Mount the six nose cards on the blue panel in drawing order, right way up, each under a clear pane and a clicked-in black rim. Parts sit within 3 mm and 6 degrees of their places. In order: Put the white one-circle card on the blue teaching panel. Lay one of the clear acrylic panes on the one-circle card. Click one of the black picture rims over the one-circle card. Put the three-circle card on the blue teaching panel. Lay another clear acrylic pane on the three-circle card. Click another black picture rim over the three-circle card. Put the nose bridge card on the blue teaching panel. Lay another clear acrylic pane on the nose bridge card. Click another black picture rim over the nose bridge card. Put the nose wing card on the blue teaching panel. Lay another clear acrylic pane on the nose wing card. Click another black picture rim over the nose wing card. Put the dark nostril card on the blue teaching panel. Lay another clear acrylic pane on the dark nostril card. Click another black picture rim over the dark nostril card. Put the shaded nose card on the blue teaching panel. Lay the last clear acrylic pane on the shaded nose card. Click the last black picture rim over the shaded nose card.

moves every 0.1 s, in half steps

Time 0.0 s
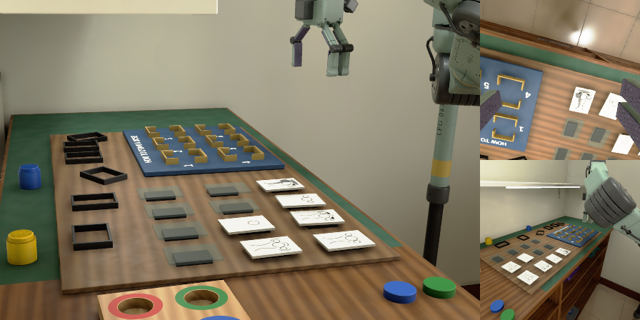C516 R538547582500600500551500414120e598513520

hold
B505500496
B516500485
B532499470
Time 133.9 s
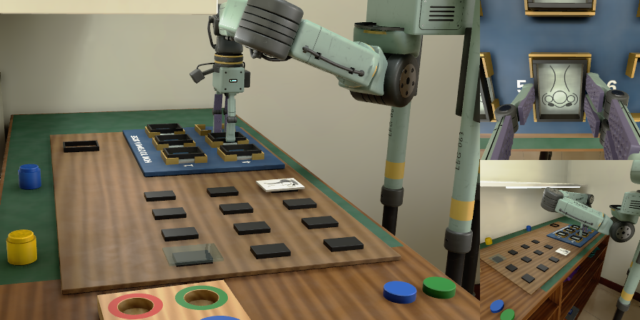C516 R495589627499600501472499596055e513523538

R499496502
R499496502499500497500
hold
hold
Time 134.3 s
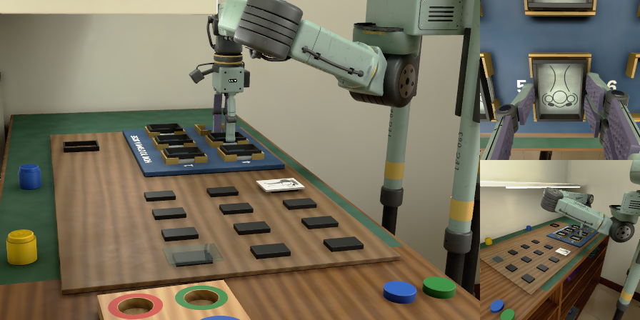C516 R495589627500600501472499596055e513523538

R499496502499502497515
hold
R500496500
R500500500500500500500
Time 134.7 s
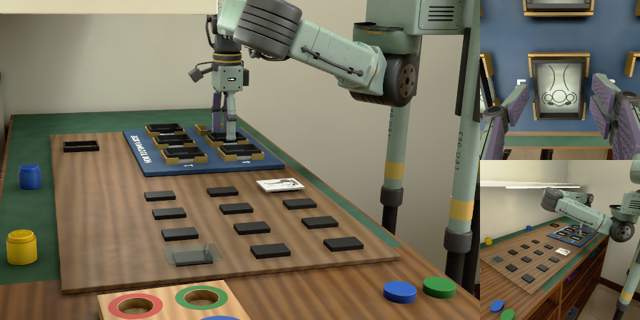C516 R494588627501600500473500596070e512523538

R500500500
hold
R502490497
R505474489
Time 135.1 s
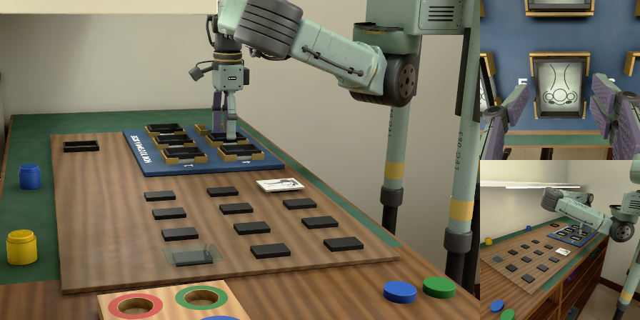C516 R495587627501600501473500596070e513522538

R512468465500498500500
R524478429e562510440
R534490402
R538498393498498499500
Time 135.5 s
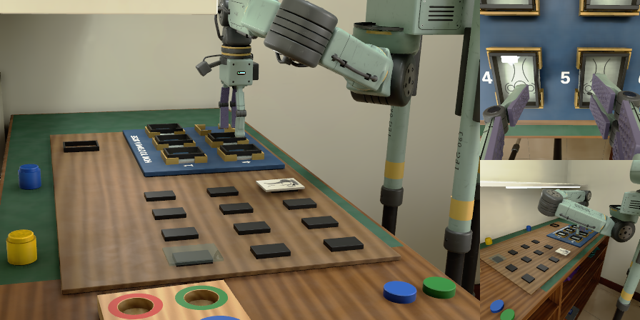C516 R500582611500600501472499596070e525524527

R538500393
R539500391498498499500
R539500391e626546442
R540500390498498499500e629552454
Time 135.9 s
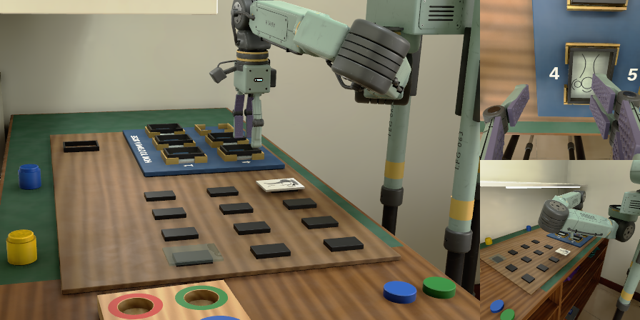C516 R508582589500600501470499596070e551531513

R538500390e640528471
R538500390498498499500e649508487
R539506391e649498501
R538516398498498499500e634500513
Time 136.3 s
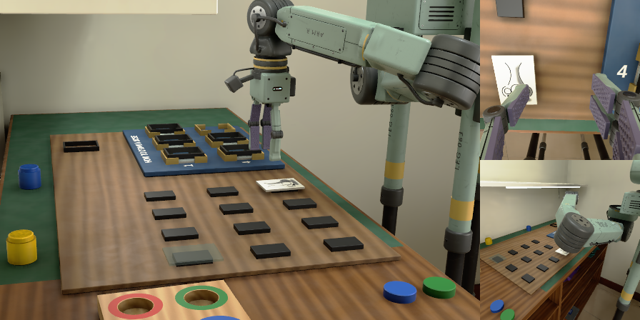C516 R517583566500600501469500595070e582536509

R531526410e605514515
R522530438
R512526465
R504514486
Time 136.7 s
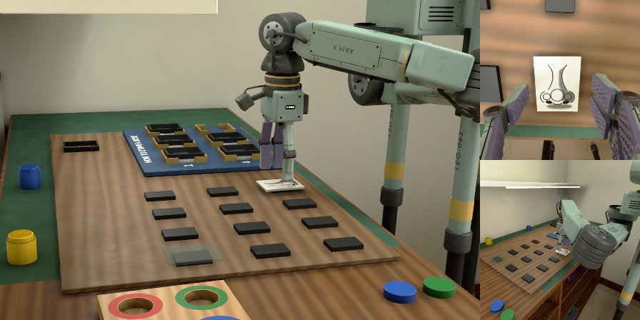C516 R521588554501600500469500595070e599540511

hold
hold
hold
R501510498
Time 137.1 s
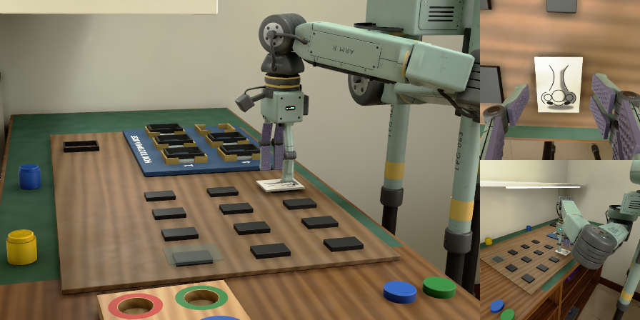C516 R521589554501600500469500595070e599541511

R503520499
R503524499
R501520498
R500512500
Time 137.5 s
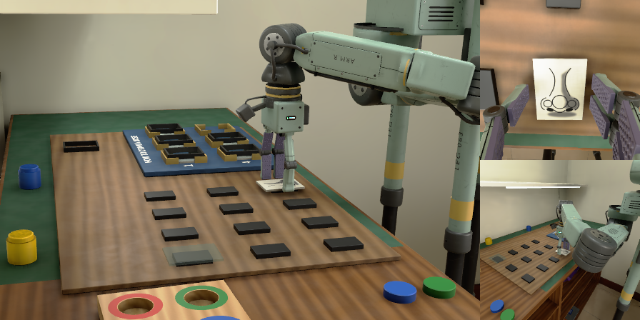C516 R521593554501600500469500595070e599543511

R500504500
hold
hold
R500500500499500502482
hold
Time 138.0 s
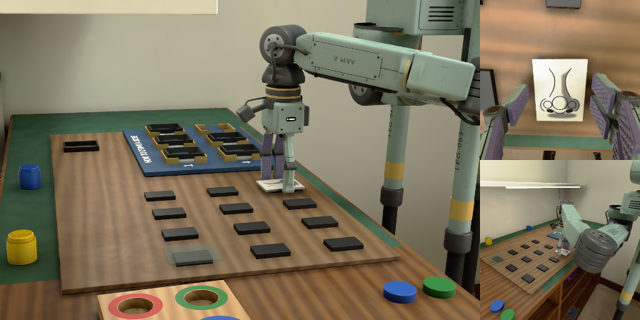C516 R521593554500600500469501595070e600543511

R500500500500500500500
hold
hold
hold
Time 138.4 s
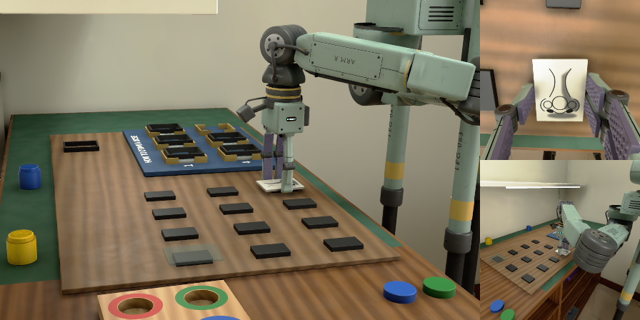C516 R521593554500600500469501595055e600543511

hold
R500500500500500500494
R500490500
R500470500
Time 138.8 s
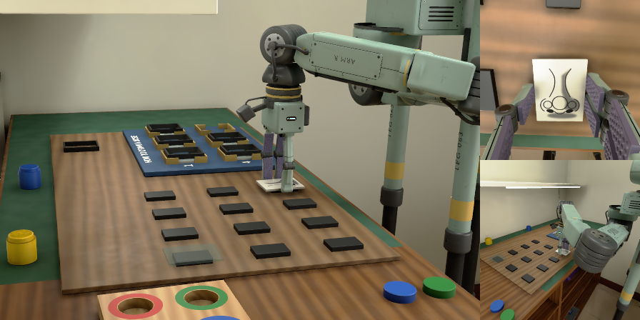C516 R521593554500600500469501595055e600543511

R494454516
R485450543502502501500
R476460571503502502500
R469480593506502502500
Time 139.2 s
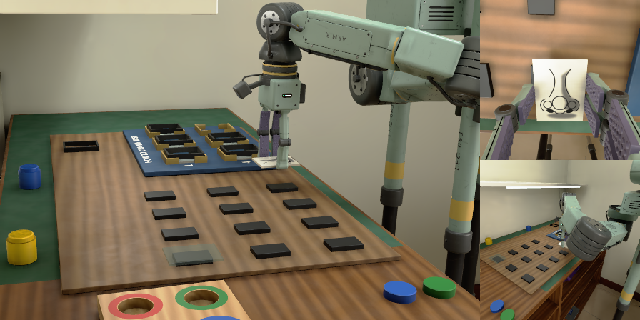C516 R518583562499600500469500595055e592535511

R465496602508500503500
R466502605508500503500
R465502606508502503500e383470508
R465500606508502503500e380472518
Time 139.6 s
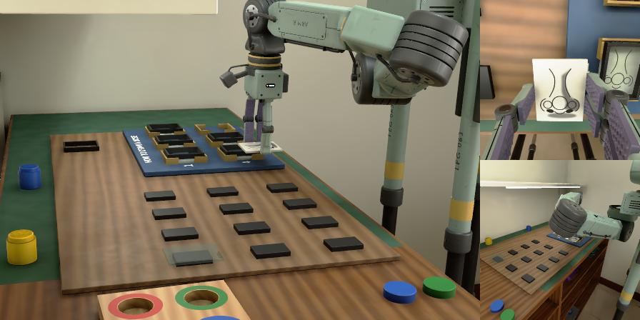C516 R511583584498600504470495595055e569527511

R463500605509500501500
R463502605509500501500
R463502605508502503500
R464500604508502503500e386496548
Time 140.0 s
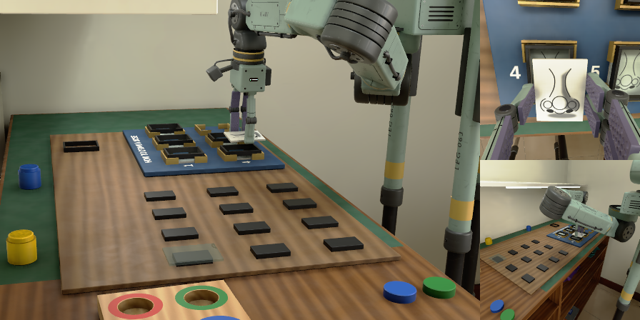C516 R504583606497600509471491595055e544520519

R464500604508502503500e383516552
R465502606508502503500e389510561
R464500604507500504500e407492570
R464500604508500503500e409508574
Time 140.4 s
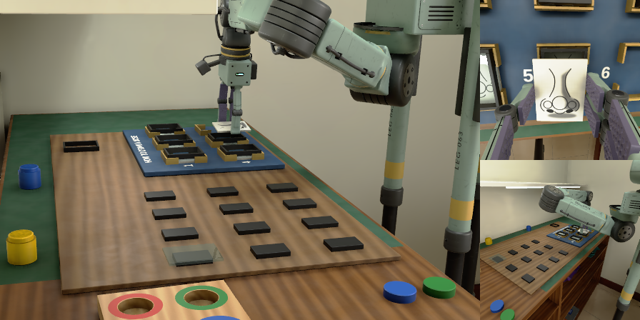C516 R496583628496599513472486595055e521520532

R463502605508500503500e408528576
R465506599508502503500e422524577
R472510585e442510569
R478514562503500502500
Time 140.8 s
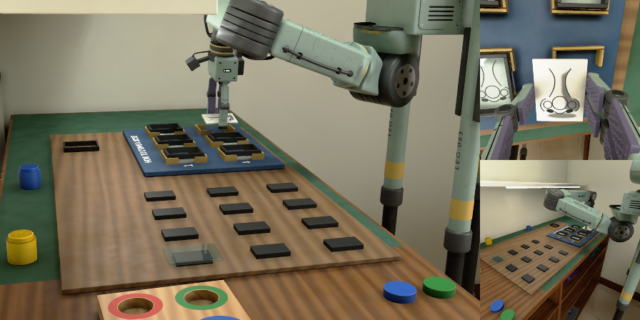C516 R489584649495598517473482595055e504524548

R485514536
R493508514
R498502503
hold
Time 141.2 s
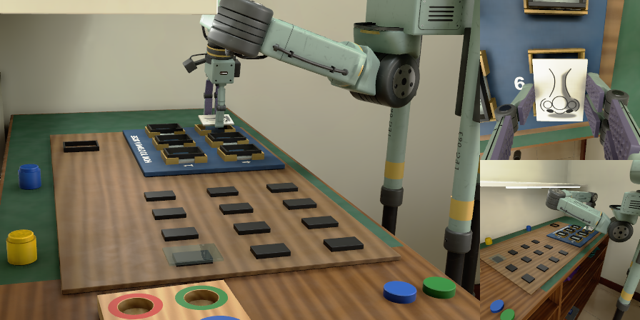C516 R488585653495598518473481594055e501524552

hold
R497504498
R494510498
R496516499
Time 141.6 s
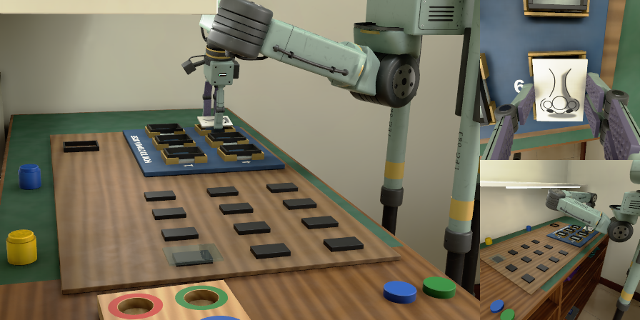C516 R487587653495598518473481594055e501524552

R498520499
R501518498
R500514500
hold
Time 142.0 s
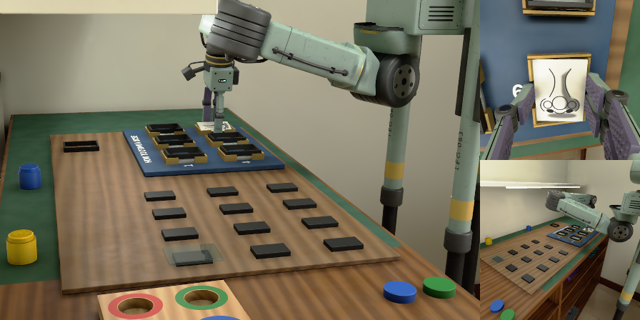C516 R487590653495598518473481594055e501526552

hold
hold
R500500500500500500515
hold
hold
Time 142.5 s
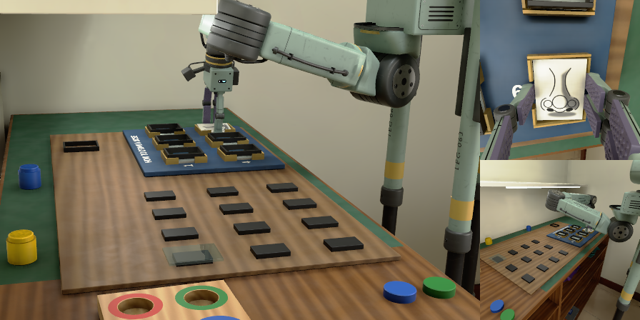C516 R487590653495598518473481594059e500526552

hold
hold
hold
R499490497
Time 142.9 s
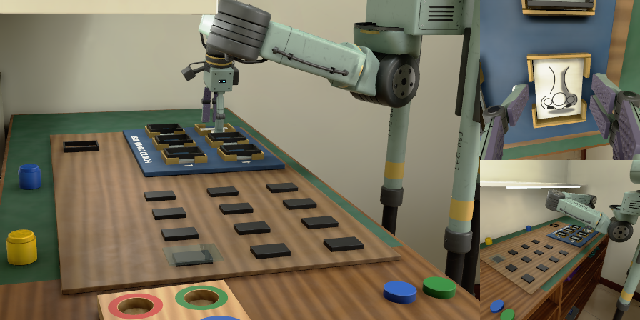C516 R487590653495598518473481594070e500526552

R501470496
R500460476
R500466440498500499500
R499480408
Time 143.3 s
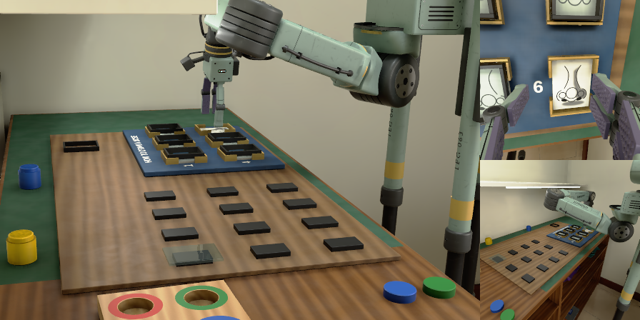C516 R487583645495598517473482595070e505524547

R500492392497500498500
R499498386e573522416
R499502386496500499500e577524421
R500502389496500499500e578526430
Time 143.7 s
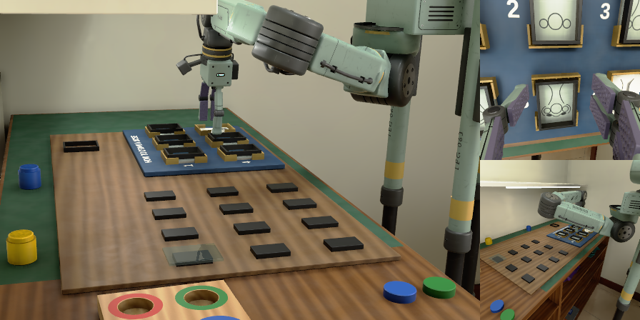C516 R487582621495599516473484595070e520528529

R500502389494500498500
R500502389
R499500386497500498500
R500500389497500498500
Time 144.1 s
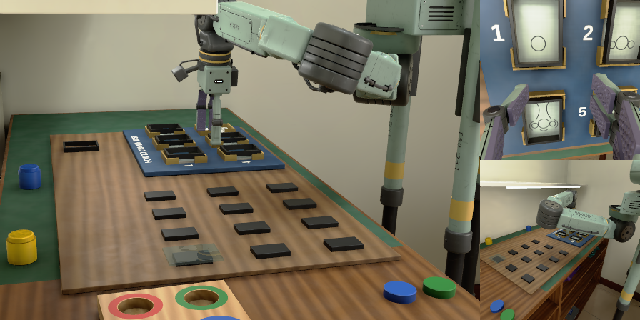C516 R487582597496599514473486595070e538533517

R499502386494500498500
R498502388
R499500386494500498500e572522476
R500500389
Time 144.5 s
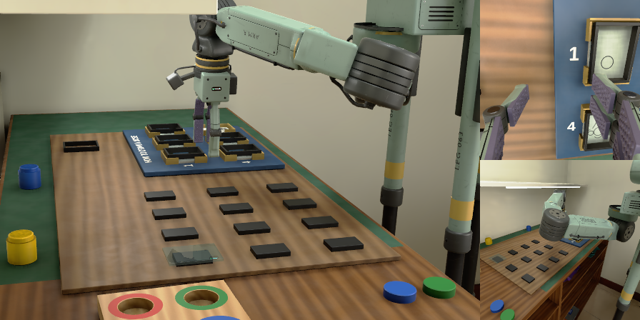C516 R487583574497599511473489596070e555538510

R498500388496500499500
R497502390496500499500
R499502386494500498500
R499502391494500498500
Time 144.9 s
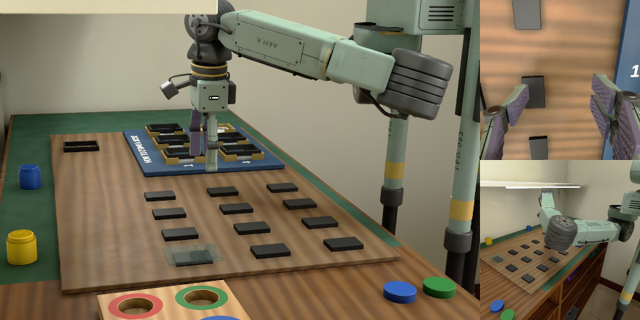C516 R487583550498600508473491596070e568541508

R499506391e539490500
R498508388496500499500e539476502
R499508386493500500500
R498508388
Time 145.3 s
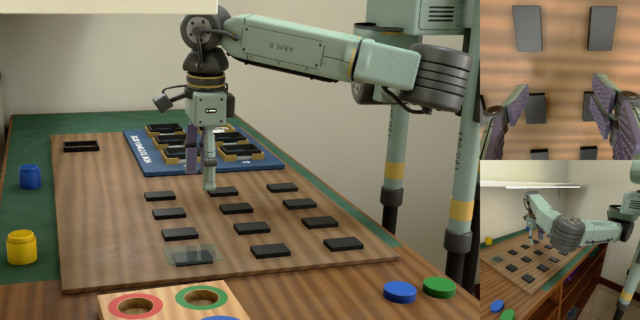C516 R487584526498600506473494596070e575538508

R499508391496500499500
R500508389496500499500
R500508389496500499500
R498508388496500499500
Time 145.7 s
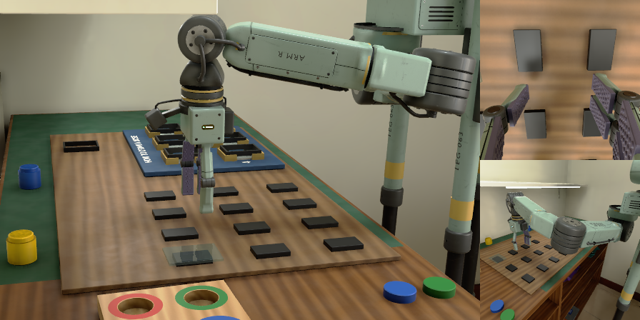C516 R487586503499600504473496596070e577539508

R497510390494500498500
R496510391
R496510394494500501500
R498510410
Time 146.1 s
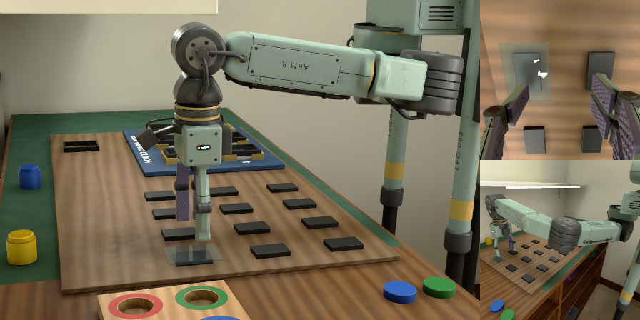C516 R487588480500600502473498596070e573540508

R498508431
R496506459
hold
hold
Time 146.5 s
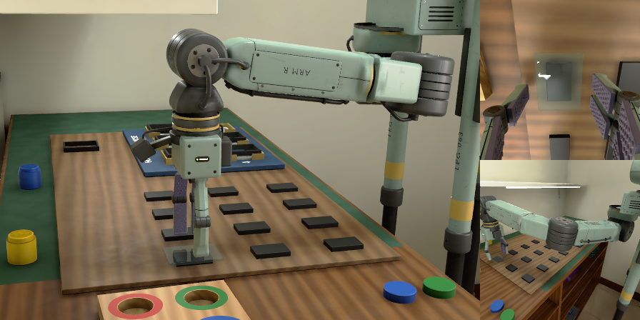C516 R487589472500600501473499596070e569541508

hold
hold
hold
R497510498498498499500
R496518495
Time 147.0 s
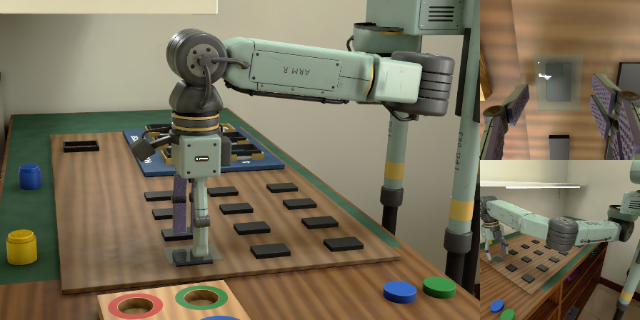C516 R487590472500600500473500596070e569541508

R497522498498498499500
R500518500
R500510500
hold
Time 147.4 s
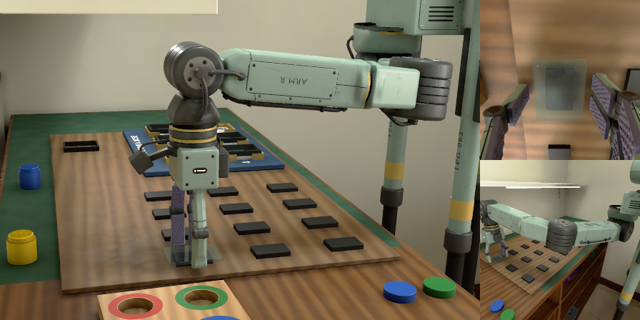C516 R487593472500600499472501596070e569542508

hold
hold
R500500500500500500481
hold
hold
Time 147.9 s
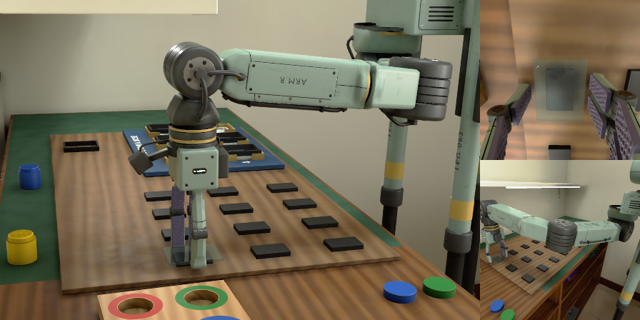C516 R486593472500600499472501596062e569542508

hold
hold
hold
hold
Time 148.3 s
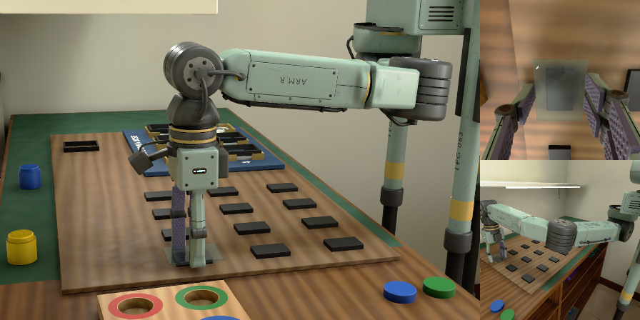C516 R486593472500600499472501596055e569542508

R500500500500500500495
R501492503
R502474508
R500466532
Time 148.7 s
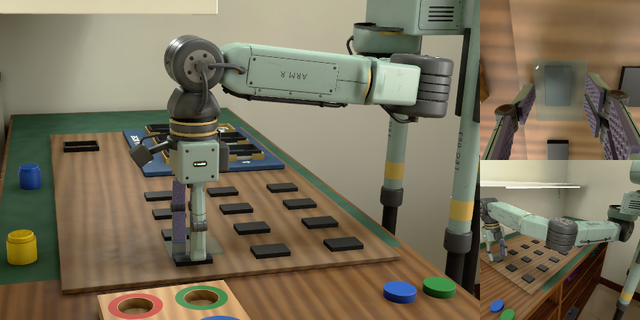C516 R487590473500600499472501596055e569541508

R499472569503500499500
R500482597
R502488608504500501500
R503490610e520504499
